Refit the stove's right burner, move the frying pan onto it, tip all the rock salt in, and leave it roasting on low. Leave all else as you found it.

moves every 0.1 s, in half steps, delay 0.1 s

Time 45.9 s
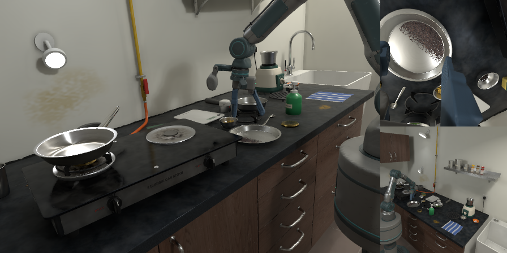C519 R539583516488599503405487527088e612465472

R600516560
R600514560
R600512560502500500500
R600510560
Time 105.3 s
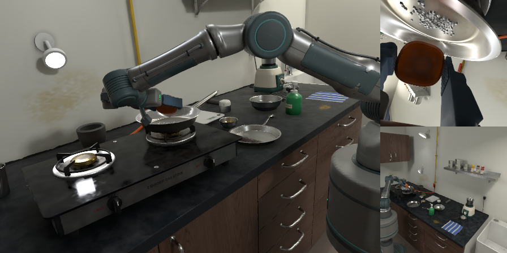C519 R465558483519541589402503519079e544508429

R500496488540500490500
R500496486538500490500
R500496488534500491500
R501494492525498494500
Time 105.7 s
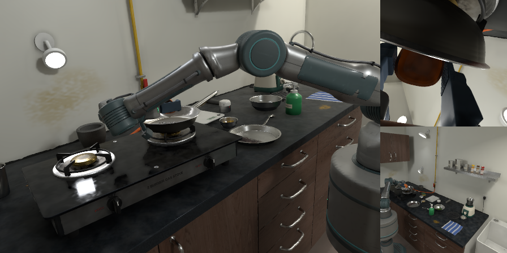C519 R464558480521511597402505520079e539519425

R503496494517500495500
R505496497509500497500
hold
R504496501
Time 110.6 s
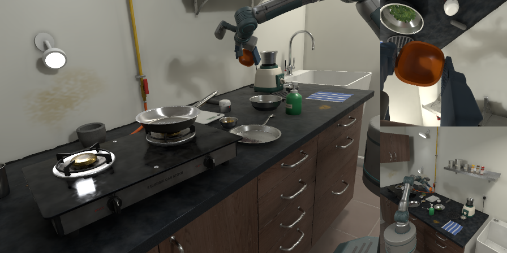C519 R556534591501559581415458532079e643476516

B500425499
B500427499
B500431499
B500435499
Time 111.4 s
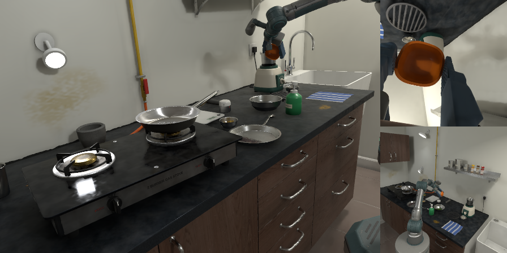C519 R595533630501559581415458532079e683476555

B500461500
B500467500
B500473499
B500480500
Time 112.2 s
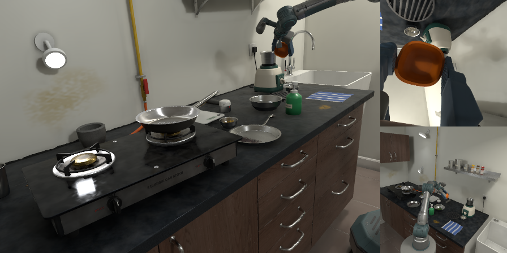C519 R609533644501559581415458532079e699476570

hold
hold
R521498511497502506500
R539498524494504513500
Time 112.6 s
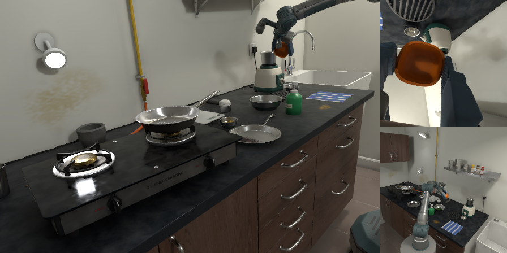C519 R610534644501559581416457533079e700476570

R562498544489504521500
R578498556486506526500
R587500568483508530500
R588502572483508532500
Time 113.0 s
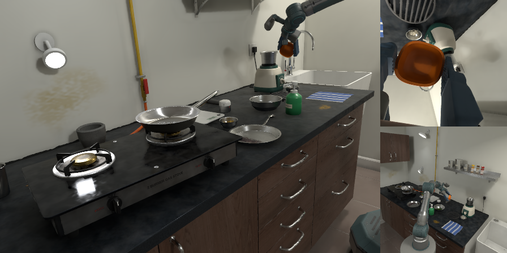C519 R621534653495564576424448539079e710470573

R585504578483510532500
R583506581481510532500
R578508585481510532500
R576510586481510532500
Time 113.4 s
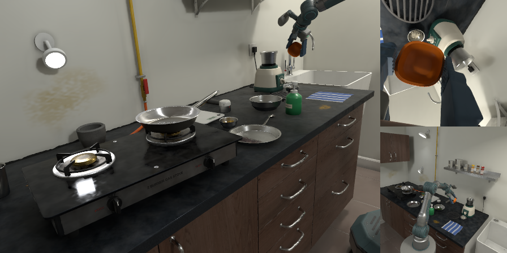C519 R638535669484571568439439550079e724464576

R572512586481510530500
R569516589479510529500
R565520591479512529500
R563524593479512529500
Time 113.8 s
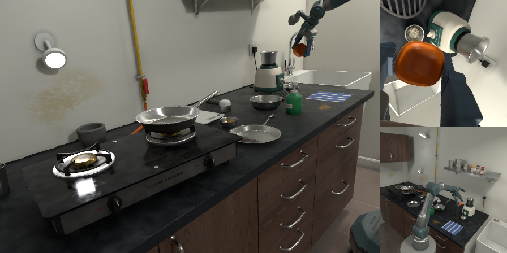C519 R653539689472577558459436565079e733464584

R557528592479512529500
R555532593480512527500
R549538592478512527500
R543546590476512527500
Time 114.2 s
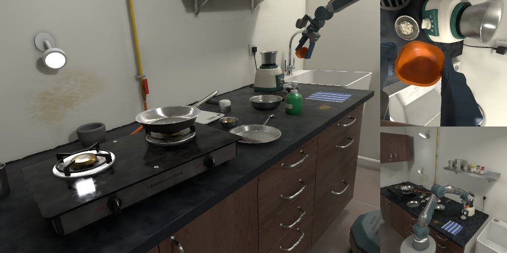C519 R664546709462579549477441577079e734468598

R537552589476512527500
R531560588478512527500
R524568583478512527500
R517576577476512527500
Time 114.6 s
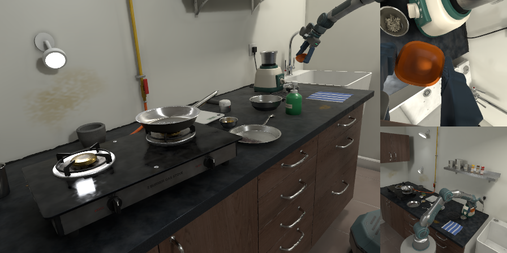C519 R670557725452578540491451587079e734476612

R510582570474512524500
R500588565474512524500
R492594553474512524500
R483598544474510522500
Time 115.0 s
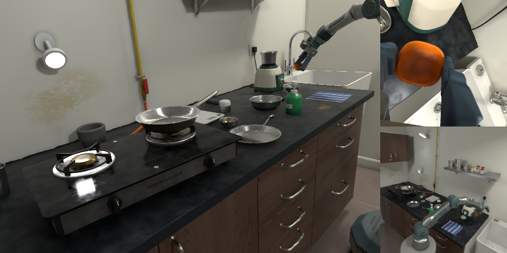C519 R671574740442576529506468595079e735493632

R480596535475510520500
R478590527477510519500
R481568517481508515500
R486546510488506510500
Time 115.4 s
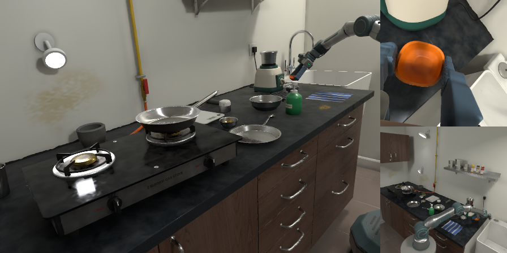C519 R667594747433572520515487598079e734515646

R493520503495502505500
hold
hold
hold
hold
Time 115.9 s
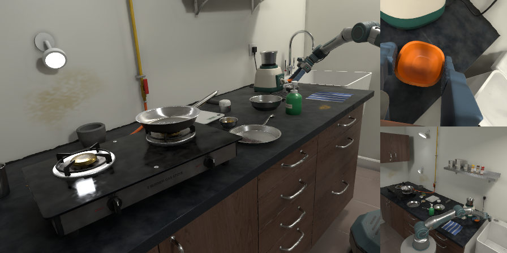C519 R666598748431570518517491598079e734522649

hold
hold
R499496494
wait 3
R501504494
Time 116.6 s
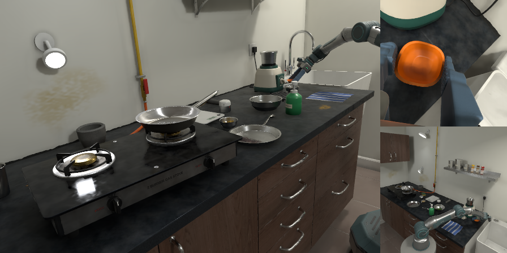C519 R666598748431570518517491598079e733522649

R501514492
R501520492
R499518494
R499514496
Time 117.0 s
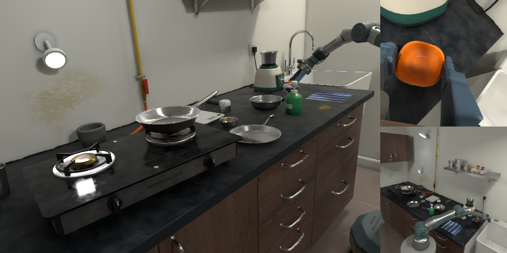C519 R666602747431570518517491598079e733523649

R501512496500500500511
hold
R501500496
hold
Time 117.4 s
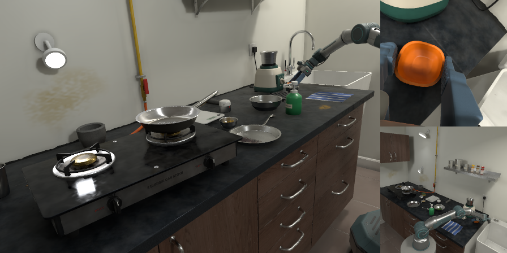C519 R666604747431570518517492598084e733524650

hold
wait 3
R502480500
R500464498502500500491
R494450473510496502500
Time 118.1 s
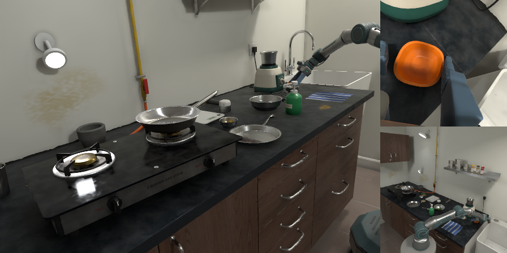C519 R666604747431570518517492598090e733524650

R485450441516490500477
R476446415524486500500
R474444403529484498486
R475438401531482497500
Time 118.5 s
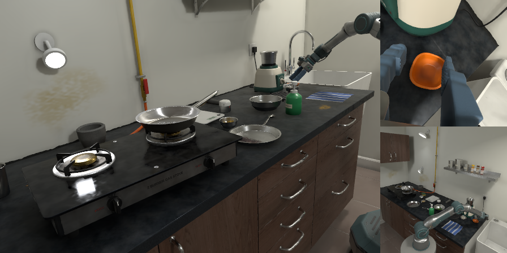C519 R663593736429567522510479597063e733503638

R476432405531482497482
R476428407531482497500
R476428407529482496500
R474428407529482496500
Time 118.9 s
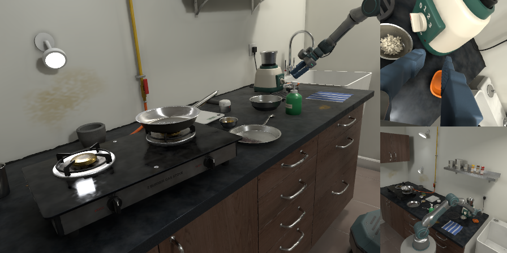C519 R658581720428564528500460592036e732488626

R474434407531482497500
R474446407529484494500
R475458409527484496500
R481472428521488497500
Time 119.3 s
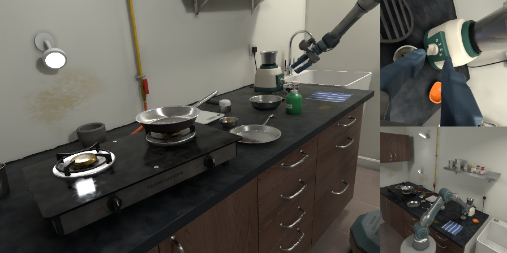C519 R653568699427559533488440579036e733473606

R487486450514492498500
R494494475
R498496490
hold
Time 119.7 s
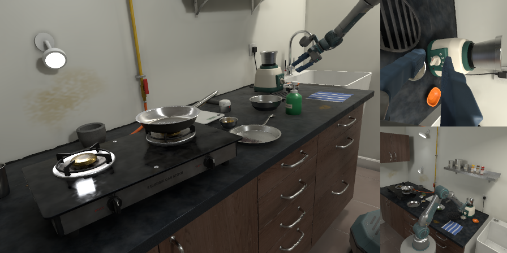C519 R650565690426557535484433573036e734470602

hold
B500502500
B500507500
B500516500
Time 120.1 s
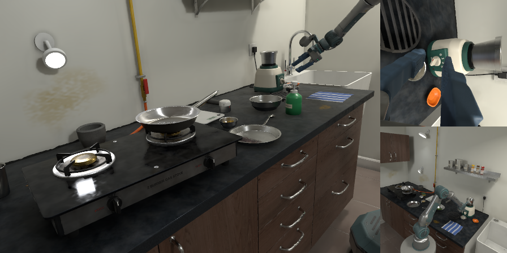C519 R650565690425557535484434573036e733470601

B500526500
B500535500
B500542500
B500549500
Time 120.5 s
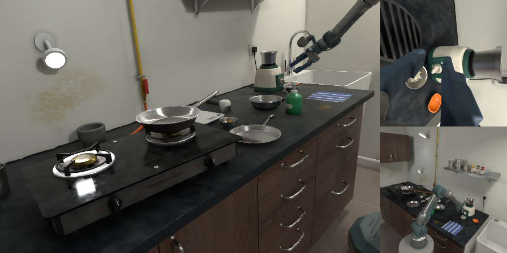C519 R644565684425557535483434573036e727470595

B500556501
B500563501
B500568501
B500572500
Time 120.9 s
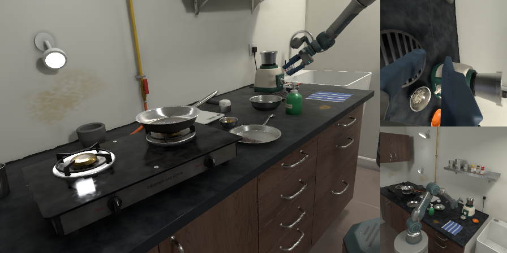C519 R626565666425557534483434573036e706470575

B500574500
B500576500
B500577501
B500577501
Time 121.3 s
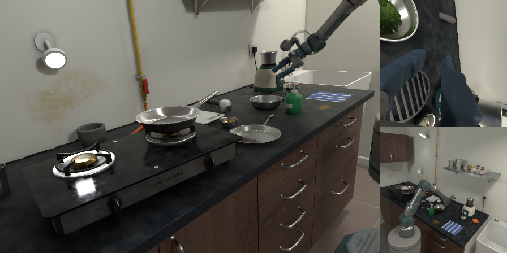C519 R607565648425557534483434573036e690470560

B500575501
B500572500
B500569500
B500564500
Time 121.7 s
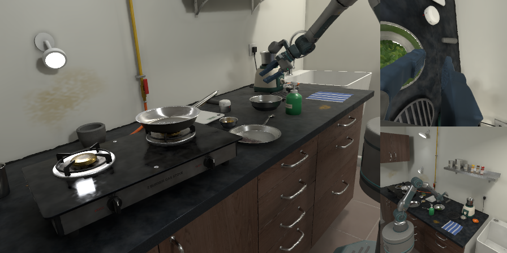C519 R585565627425557534483434573036e669470538

B500558501
B500552501
B500545500
B500537500
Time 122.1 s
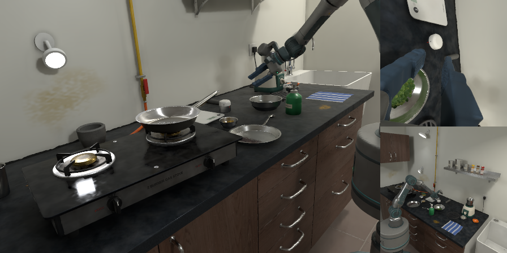C519 R567565610425557534483434573036e651470521

B500528500
B500519500
B500510500
hold
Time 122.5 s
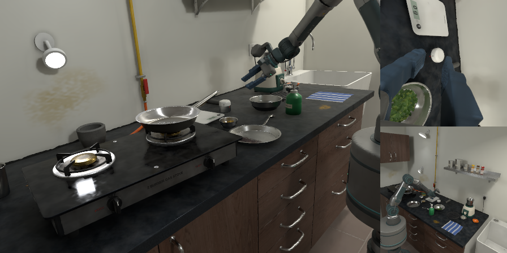C519 R558565600425557534483434573036e642470512

hold
hold
hold
hold
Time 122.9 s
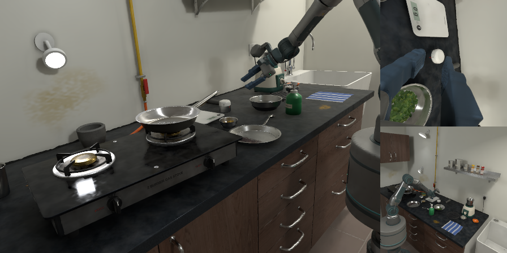C519 R558565601425557534483434573036e642470512

R496490483503498494500
R493482465506494487500
R487472439509488479500
R485466425510486473500
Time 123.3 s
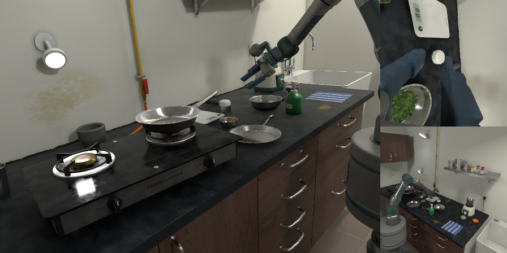C519 R557564598427559534479433572036e642469509

R481464412511484467500
R478468406511482465500
R477476399511480465500
R478482395509478467500
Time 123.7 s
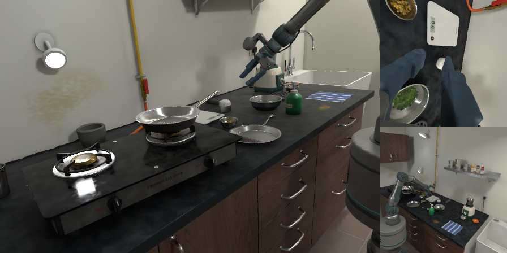C519 R554558581437571532458434563036e644463496

R478486393507478467500
R480490392507476467500
R478494389507476469500
R479496388505474470500
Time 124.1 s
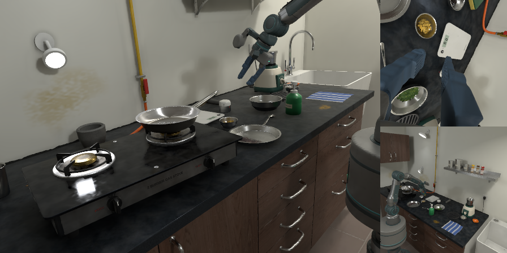C519 R548555558451583528433444549036e645460484

R477498387504474472500
R477500387504472474500
R475502387505472479500
R475502387505470481500
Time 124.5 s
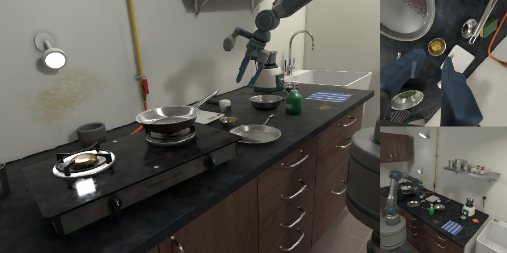C519 R543555535463590524416457533036e644460478

R474504389504470484500
R474506389506470487500
R474510389510472489500
R472510389511472494500
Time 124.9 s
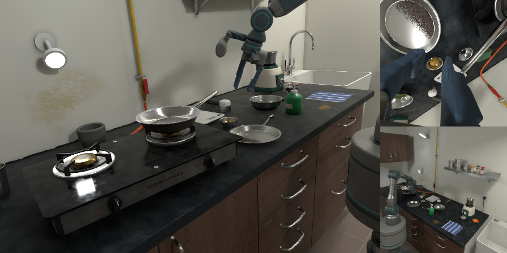C519 R538556513469592522407465513036e642460474

R472512389513470496500
R474512391514470500500
R474516393518472503500
R472516395521472505500
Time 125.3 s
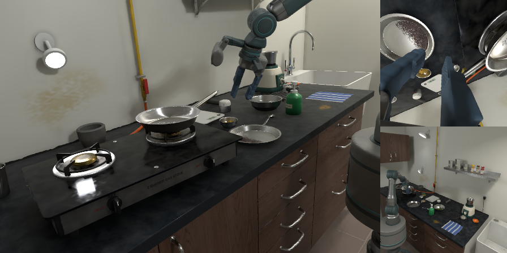C519 R533559493467591525406468493036e640460470

R471520396525472508500
R473520401527474510500
R476520405528476512500
R477522412530478513500
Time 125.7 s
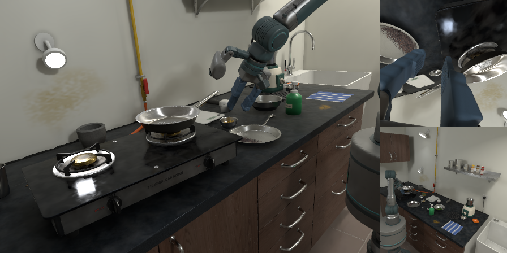C519 R526563472458584533410467470036e635461463

R476522419532480513500
R477524426534482513500
R478526430534484515500
R482526433534486515500
